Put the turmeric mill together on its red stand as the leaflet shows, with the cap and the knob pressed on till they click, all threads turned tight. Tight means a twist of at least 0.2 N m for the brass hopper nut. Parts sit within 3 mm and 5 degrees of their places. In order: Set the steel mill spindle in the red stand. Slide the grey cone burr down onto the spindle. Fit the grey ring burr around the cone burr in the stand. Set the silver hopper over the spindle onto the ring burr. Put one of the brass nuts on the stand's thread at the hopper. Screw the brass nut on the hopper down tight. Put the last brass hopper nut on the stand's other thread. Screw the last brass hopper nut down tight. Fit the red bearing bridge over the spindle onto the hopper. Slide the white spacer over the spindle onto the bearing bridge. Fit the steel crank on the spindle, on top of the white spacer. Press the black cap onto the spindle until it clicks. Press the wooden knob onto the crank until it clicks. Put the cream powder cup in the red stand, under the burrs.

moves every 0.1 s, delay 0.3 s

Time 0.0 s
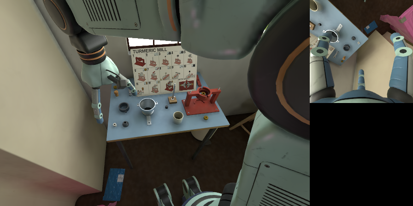C550 R465585321500600500406500465142t500418647i571541647m429541647e533514269

hold
B504501500
B515504500
B530507500
B543510500
B553513500
B556514500
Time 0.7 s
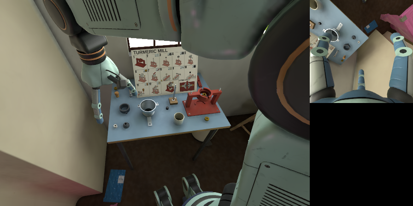C550 R464585322500600500406500465142t500418647i571541647m429541647e533514270

B554513500
B548512501
B538510501
B524506500
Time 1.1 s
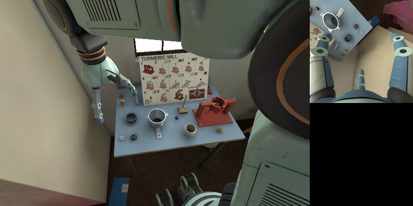C550 R465585321500600500406500465142t500418647i571541647m429541647e533514269

B510502500
hold
hold
hold
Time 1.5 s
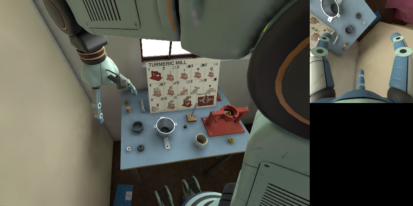C550 R465585321501600499406500465142t500418647i571541647m429541647e534514269

hold
hold
hold
hold
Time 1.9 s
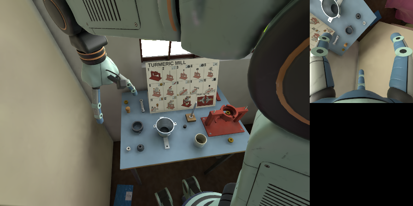C550 R465585321500600500406500465142t500418647i571541647m429541647e533514269

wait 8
R505502502500501500500t500505500i495497500m505497500
R510505504t500512500i490494500m510494500
R513506505500502500500t500511500i490494500m510494500
R515507506t500509499i491495499m509495499
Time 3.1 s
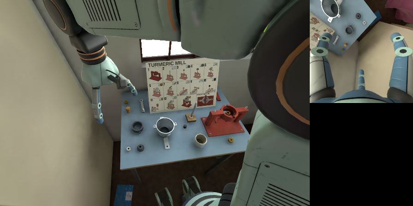C550 R465586322500600500406500465142t500420647i569540647m431540647e534514269

R517509507500502500500t500506500i491495500m509495500
R520510509500503500500t500505500i490495500m510495500
R523510509500503500500t500506500i490494500m510494500
R524511510500503500500t500507500i490494500m510494500
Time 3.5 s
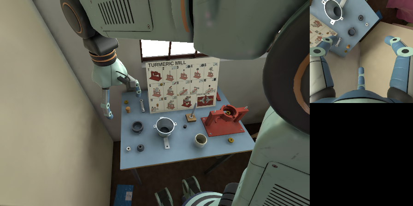C550 R472589324500600500405500468115t500433647i556532647m444532647e536513268

R525512510500504499500t500508500i490494500m510494500
R525512511500504499500t500508500i490494498m510494498
R525512511500503500500t500508500i490494494m510494494
R526513511501504500500t500509500i490494490m510494490
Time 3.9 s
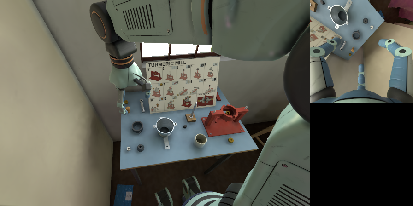C550 R482594329500600499404500473091t500441647i544526647m456526647e539512267

R526513510501504499500t500509500i489494488m511494488
R526512510500503499500t500511495i490494492m510494492
R526512511500503500500t500512491i490494496m510494496
R525512511500504500500t500512488
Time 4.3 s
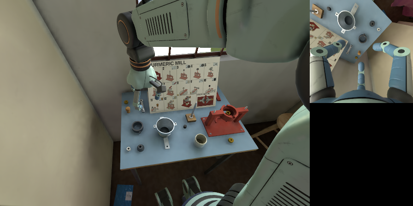C550 R493599333500600500402500478062t500452647i530517637m470517637e541512266

R525512511500504499500t500512490
R526513510500504499500t500509495
R526513511501503500500t500507498
R526512511501503500500t500505500
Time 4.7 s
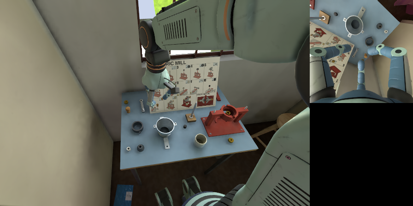C550 R505605338500600499401500484037t500468635i521512633m479512633e542512267

R526512511500504499500t500495502i496498498m504498498
R526513510500504499500t500502500i499500500m501500500
R525513510500503500500
R526512510500504500500
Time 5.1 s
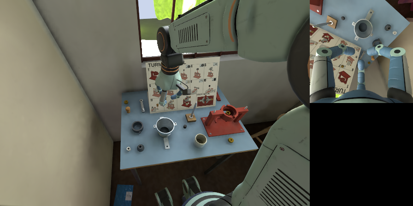C550 R516610343500600499401500489031t500474633i520511633m480511633e542512269

R526512511500504499500
R526513511500504499500i501500500m499500500
R525512511501503500500
R526512511501503500500
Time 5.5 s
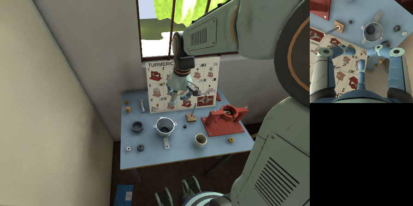C550 R528616347500600499400500495029t500477633i519511633m481511633e543513273

R526512510500504499500
R524512510500504499500
R522511510500503500500
R521510509500503500500
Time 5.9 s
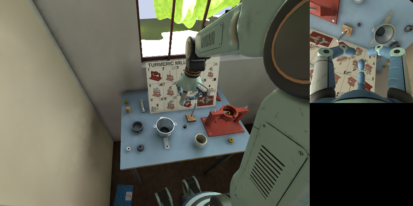C550 R539621352500600499400500500030t500477633i520511633m480511633e544515278

R519509507
R516508506501502499500
R514507506501502499500
R512506505500502500500
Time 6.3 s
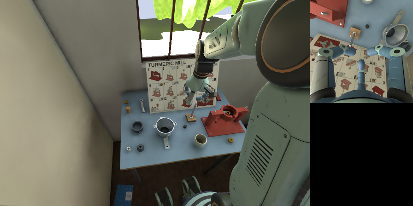C550 R548626356500600499400500504030t500477633i520511633m480511633e545517283

R510505504
R508504503500501500500
R504502502
hold
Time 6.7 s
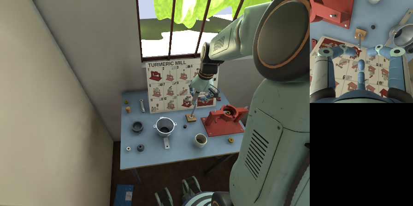C550 R554629358500600499400500507030t500477633i520511633m480511633e547519286

hold
R499509499
R499519499
R499527499
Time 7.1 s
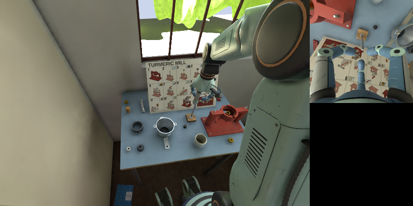C550 R555629359500600499400500507030t500477633i520511633m480511633e547519287

R499532499
R499532499
R499528499501500500500
R499521499
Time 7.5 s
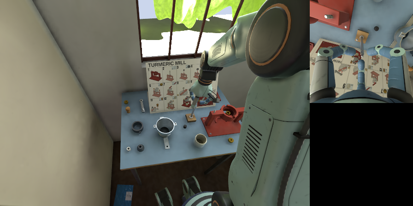C550 R554640358500600499400500507030t500477633i520511633m480511633e547522293

R500515499
R500507500
R500503500
hold
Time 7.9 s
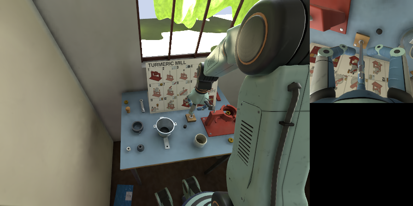C550 R554650358500600500400500507030t500477633i520511633m480511633e547525298

hold
Rt500505500i495498500m505498500
hold
Rt500505500i495497500m505497500
Rt500504500i496497500m504497500
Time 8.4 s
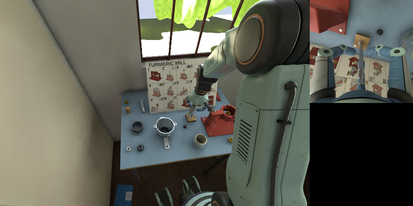C550 R554651358500600500400500507030t500477633i520511633m480511633e547526298

Rt500504500i496497500m504497500
Rt500504500i495497500m505497500
Rt500504500i495497500m505497500
Rt500505500i495497500m505497500
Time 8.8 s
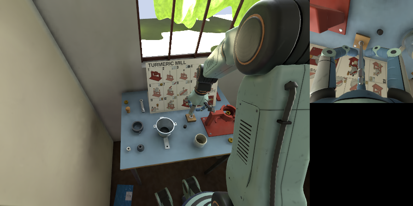C550 R554651358500600500400500507016t500483633i514508633m486508633e547526298

Rt500505500i495497500m505497500
Rt500501498i497498497m503498497
Rt500505495i492496492m508495492
Rt500509492i488493488m513493488
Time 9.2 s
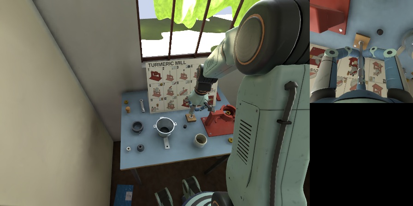C550 R554651358500600500400500507006t500488633i509505634m491505634e547526298

Ri487493489
Ri488493490
hold
hold
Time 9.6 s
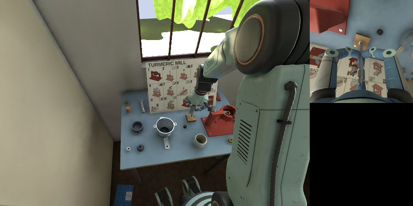C550 R554651358500600500400500507004t500489632i508505632m492504632e547526298

R500491500
R500481500
R501472500
R502463500
R508455499
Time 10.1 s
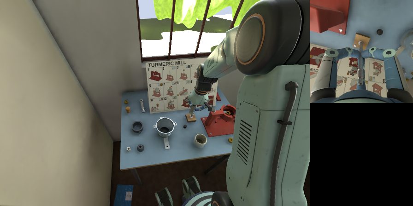C550 R554648358500600500400500507004t500489632i508505632m492505632e547524296

R516451497
R528455495
R539464493500501500500
R547472492
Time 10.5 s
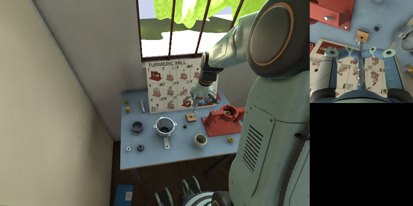C550 R557631358500600500400500507004t500489632i508505632m492505632e548518285

R551479490499501499500
R553482490499501499500
R552487490500501499500
R543503492
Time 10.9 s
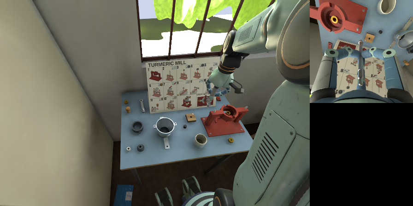C550 R574616354499600501400499508004t500489632i508505632m492505632e551515280

R530520495
R515526498
R504523499
R500513499
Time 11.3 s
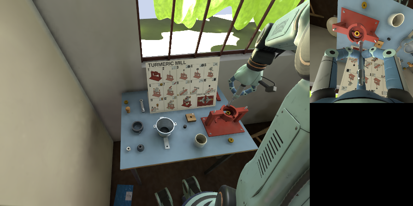C550 R594614351500600501400500510004t500489632i508505632m492505632e556517282

hold
hold
hold
R500501501500501501500
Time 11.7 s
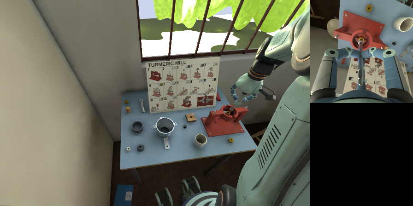C550 R597622350500600500400500510004t500489632i508505632m492505632e558518284

R499502502
R499503501499501501500
R499504500
R500505500
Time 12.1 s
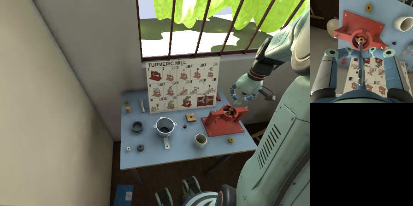C550 R597622350499600500401499510004t500489632i508505632m492505632e558518285

R500505500
R500504500
R500504500
R500505500
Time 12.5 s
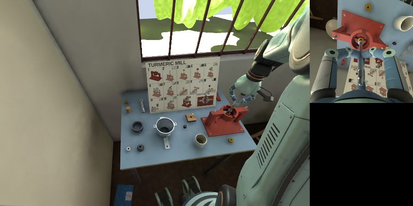C550 R596625350499600499401499511004t500489632i508505632m492505632e559519286

R500505500
R500505500
R500505500
R500505500
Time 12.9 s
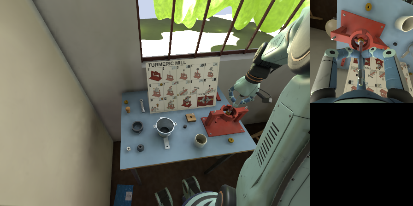C550 R596627350499600499401499511004t500489632i508505632m492505632e559519287

R500505500
R500503500
R500501500
hold
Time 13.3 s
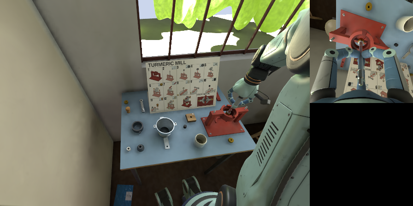C550 R596629350499600500401499511004t500489632i508505632m492505632e560520288

hold
Rt500504497i494496495m507496495
Rt500500499i499500500m501500500
Rt500498500i502501500m498501500
Rt500496500i504502500m496502500
R500501500t500489502i510506500m490506500
Rt500489500i511506500m489506500
Rt500494500i507505500m492505500
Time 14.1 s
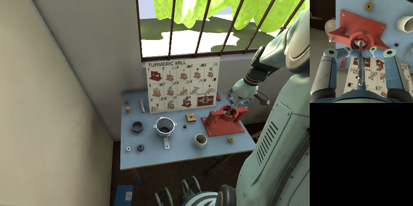C550 R596629350499600500401499511009t500486632i510506632m490506632e560520288

Rm497502500
hold
hold
hold
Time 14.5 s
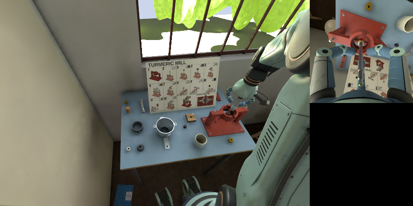C550 R596630350499600500401499511030t500477632i520512632m480511632e560520288

hold
R500486500t500492500i507504500m493504500
R500470500
R497458499
R491455497
R477463492
R461477487
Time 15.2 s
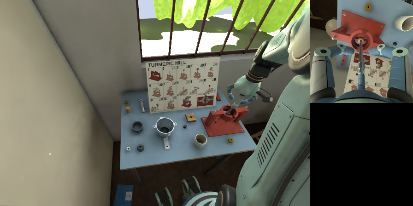C550 R596621350499600500401499511043t500470632i525515632m475515632e557517283

R451495485
R449510484
R448518483500499501500
R448519483
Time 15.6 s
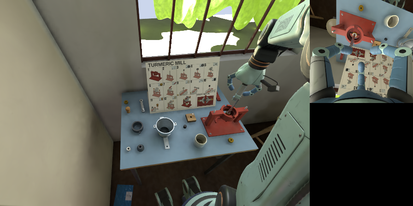C550 R584607346499600500401499511046t500469632i527516632m473515632e550513272

R449518483
R448519483
R449518484
R448519483
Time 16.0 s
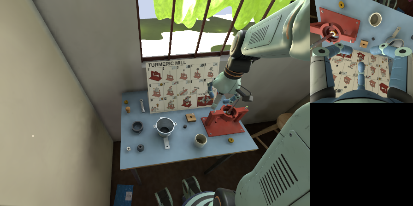C550 R561615339499600500401499510046t500469632i527516632m473515632e546511263

R447519483
R449518484
R449518484
R449519483
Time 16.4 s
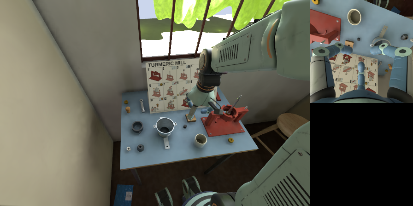C550 R538623331500600500401500510046t500469632i527516632m473515632e545510261

R447519483
R447519483
R447520483
R448521483
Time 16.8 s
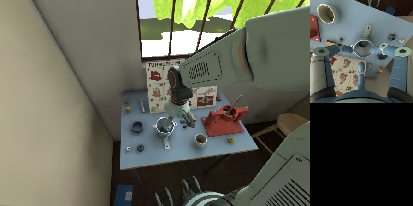C550 R516631324500600500401500510046t500469632i527516632m473515632e543511265

R452527485
R459534488
R471541491
R482544495
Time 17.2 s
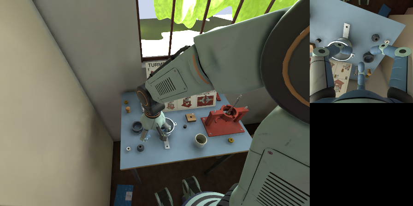C550 R494640317500600500401500510046t500469632i527516632m473515632e533515274

R492539498
R497530499
R500516500
hold
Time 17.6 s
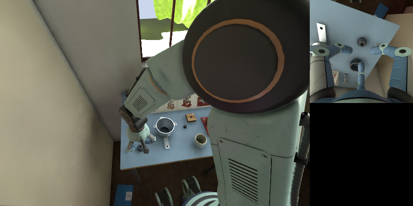C550 R483657313500600500401500510046t500469632i527516632m473515632e520523284

hold
R500500500
R500502500
R501511500500500499500
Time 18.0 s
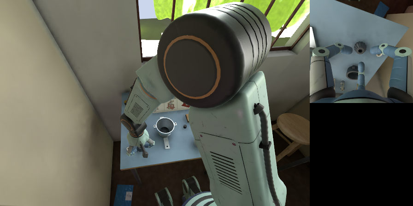C550 R483663313499600500401499510046t500469632i527516632m473515632e518525286

R502519501
R501520501
R501516500
R500509500
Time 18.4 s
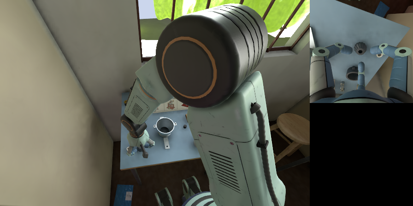C550 R483666313500600500401500510046t500469632i527516632m473515632e515528289

R500503500
hold
hold
Rt500504500i496497500m504498500
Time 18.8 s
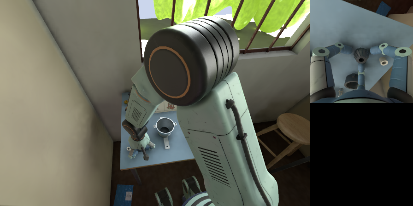C550 R483672313500600500401500510046t500469632i527516632m473515632e513531291

hold
Rm504498500
Rt500505500i496498500m504498500
Ri496498500m504498500
Rt500504500i496498500m501499500
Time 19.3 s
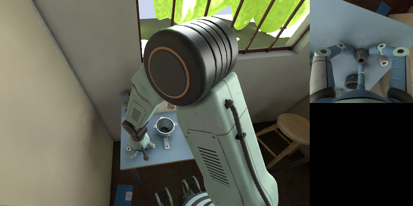C550 R483672313500600500401500510038t500472632i523513632m477514632e513531291

Rt500500499i499499499m502499499
R500501500t500502498i496497497m505497497
Rt500504498i493496496m507496496
Rt500504498
R500501500
hold
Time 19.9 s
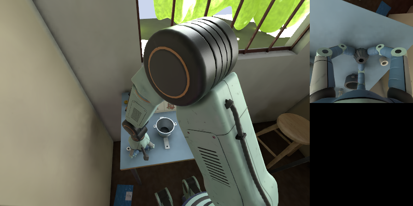C550 R483672313500600500401500510033t500475632i521512632m479512632e513531291

R500501500
Rt500504498i493497496m507496496
hold
hold
R500501500m507496497
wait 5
R500490500
R502478501
R509467503
R517463505
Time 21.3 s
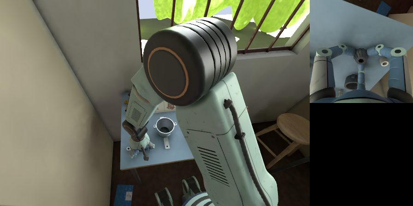C550 R483672313500600500401500510032t500475631i520512631m479512632e514530290

R530465510500504500500
R542469514500509500500
R549473516500510499500
R551475517500509499500
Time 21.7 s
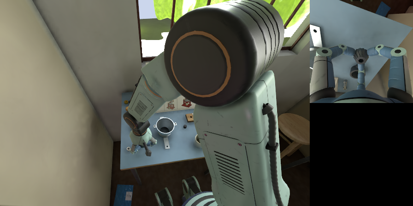C550 R489658315499600500401499511032t500475632i520512631m479512632e525521282

R551476517500508499500
R550477516500508499500
R551476517500508499500
R551476517500508499500
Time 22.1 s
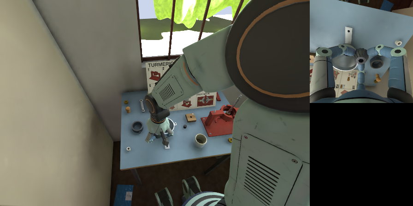C550 R510646322499600500403499525032t500475632i520512631m479512632e538515274

R551476517500509499500
R552476517500509499500
R552476518500508499500
R552476518500508498500
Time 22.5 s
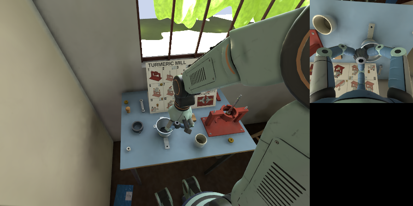C550 R531636329499600500407499536032t500475632i520512631m479512632e544512267

R551477517500508498500
R550477517500508499500
R551477517500508499500i494496497m507495496
R551477517500508499500
